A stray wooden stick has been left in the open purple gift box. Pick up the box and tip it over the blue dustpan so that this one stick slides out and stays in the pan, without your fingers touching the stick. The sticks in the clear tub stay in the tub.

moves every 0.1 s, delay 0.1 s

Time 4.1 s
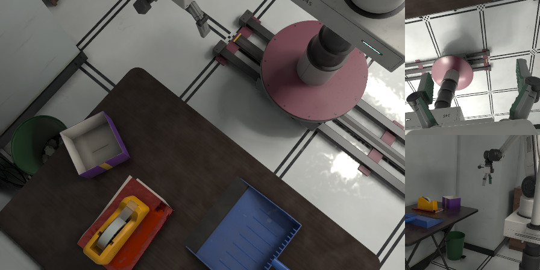C578 R487711370500600500423500564126e590586399

hold
R497500496498498500500
R491500490496496499500
R484501483493492499500
R477502477490489499500
R472503473487487500500
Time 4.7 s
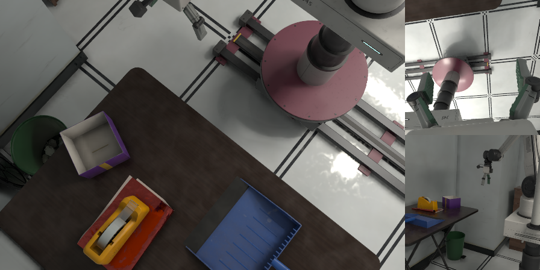C578 R482711366501600494418505558126e586587398

R468504469485485500495
R465506467484484501500
R464508466483483501483
R464509466483483502500
R464510466483483503480
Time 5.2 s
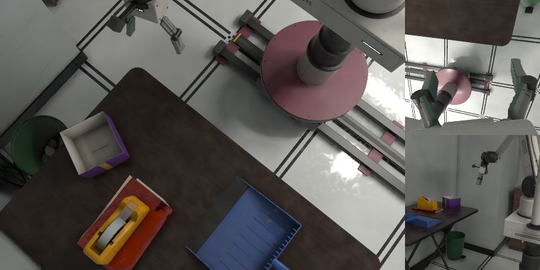C578 R468714352505596472407515535108e571594395

R464512467482484504500
R464513467482484505481
R464515468482485505500
R465516467482485506481
R466518467482486507500
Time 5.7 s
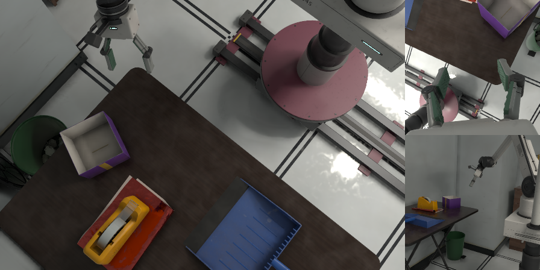C578 R453720338508587451401514509077e553604393

R467520468482486508481
R469522468482486508500
R471524468482487509481
R475527469482488509500
R480530471482489509490
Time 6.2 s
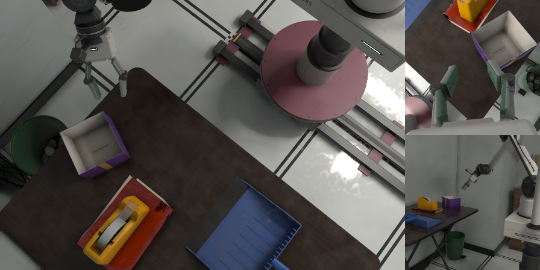C578 R441728326510574433401503488046e540616390

R486530474484490509500
R491529478486491508500
R496524483488493507500
R499520488491495506500
R501514493494497504500
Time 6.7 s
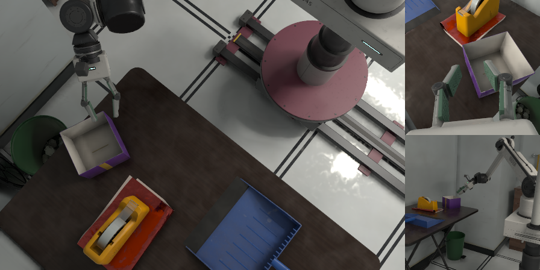C578 R436740316513559420404487475042e526633387

hold
hold
hold
R500501499
R501509496
R503518492
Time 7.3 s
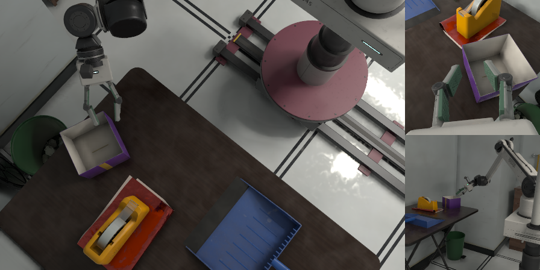C578 R437742315513557419405484474042e525635387

R505526489
R506529487
R506527488
R506524490
R505520492
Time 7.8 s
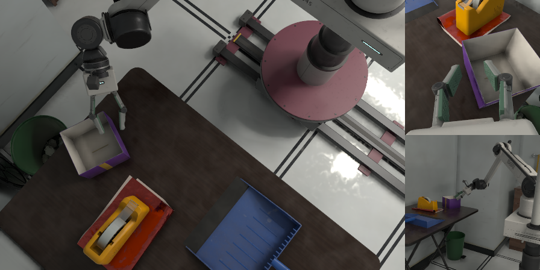C578 R439753310512557419405484475042e522641383

R504515494
R502510496
hold
hold
R500500500500500500460
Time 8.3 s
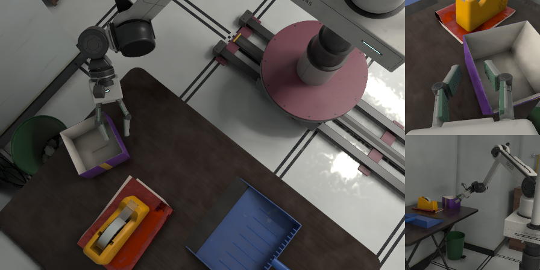C578 R440758308513557419405484474042e521644382

R500499500500500500460
R500499500500500500460
hold
hold
hold
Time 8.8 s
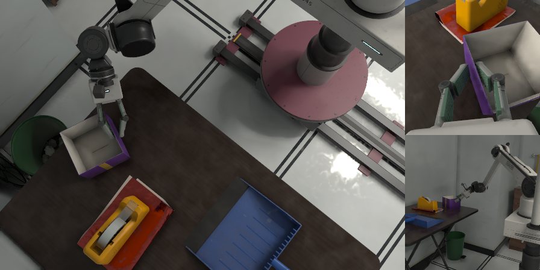C578 R440758308513557419405484474005e521644382

hold
hold
hold
hold
R499493500
R499485500
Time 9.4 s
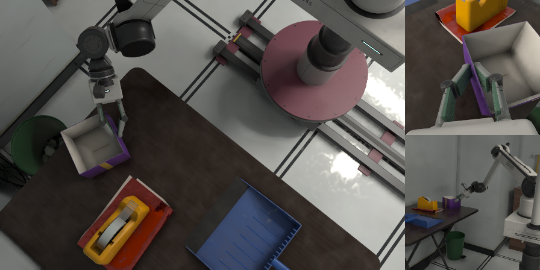C578 R440758308513557419405484474003e521643382

R500474500
R501468500
R500466500
R500469500
R500480500499500500500
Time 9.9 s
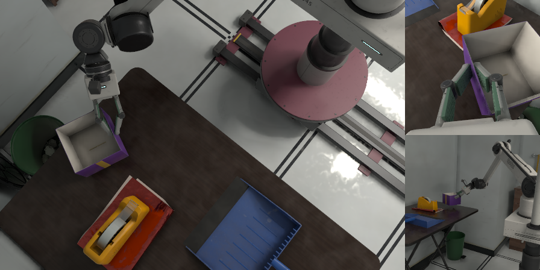C578 R440746308513557419405485474003e526635383

R500490500
hold
hold
hold
R505491497501499501500
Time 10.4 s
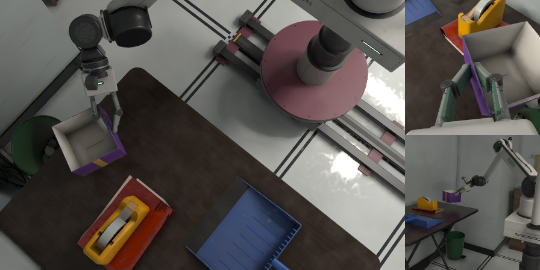C578 R440743308513557419405485474003e526634383

R510481494502498502500
R517470491504497503500
R522464488506497503500
R527458485507496504500
R532454483509495505500
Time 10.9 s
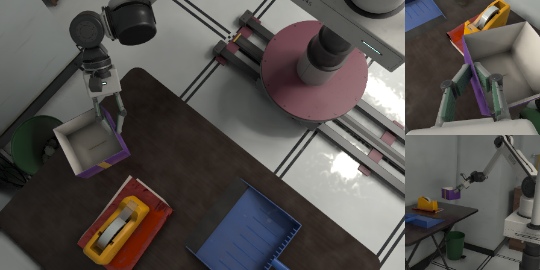C578 R445733305513561422406483471003e532627382

R537451481510494507500
R542451479511494508500
R548456476513493509500
R552462474514493510500
R557473471516492512500
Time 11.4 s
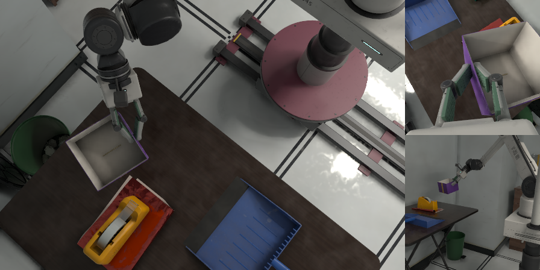C578 R462714296513574434411479460003e552608380

R560482470517492513500
R561491469518491514500
R559495470518492515500
R557497470517492516500
R555499471517493516500
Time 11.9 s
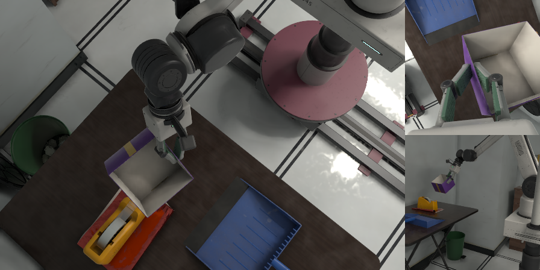C578 R487707284503590456421475444003e574596377

R553503472517493516500
R550508472517494517500
R547515473517494517500
R544522474517495518500
R541531475517495518500
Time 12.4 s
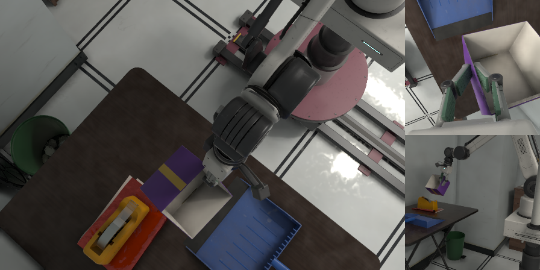C578 R510711271481596482435473429003e589593369

R538538477516496518500
R535544479516497518500
R531547480516497518500
R527549482516498519500
R523549484516498519500
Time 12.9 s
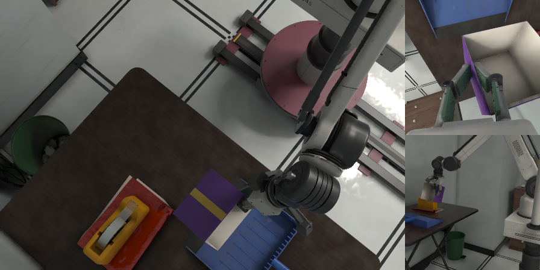C578 R524729262456590502445475420003e592601350

R519547487516499519500
R515543489517500519500
R513536491517500519500
R512529491516501519500
R511520491516500519500
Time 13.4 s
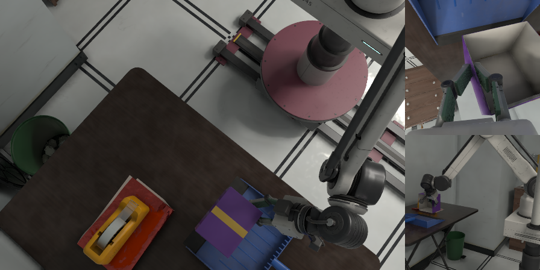C578 R530746258435573519452480415003e595615331

R511513491516500519500
R511508491516500519500
R511504491516501519500
R510503492515501518500
R509502492514500517500
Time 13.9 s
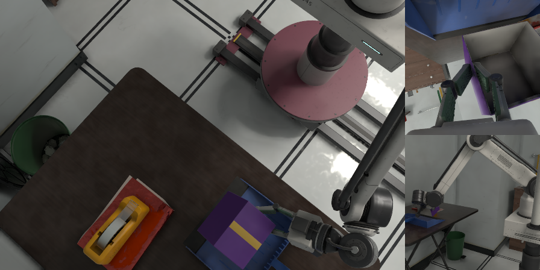C578 R535750254418547533456487411003e600633315

R508502494512500515500
R507502495510500513500
R506503496508500510500
R504503497507500508500
hold
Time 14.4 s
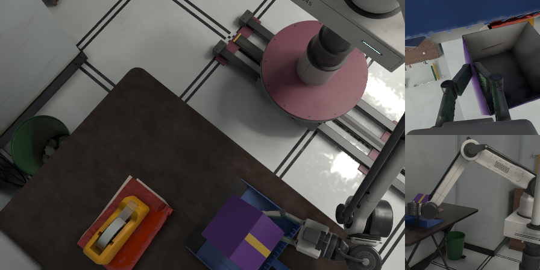C578 R538752251411523539458494409003e604649305

hold
hold
R501500500500500501500
R500500499
hold
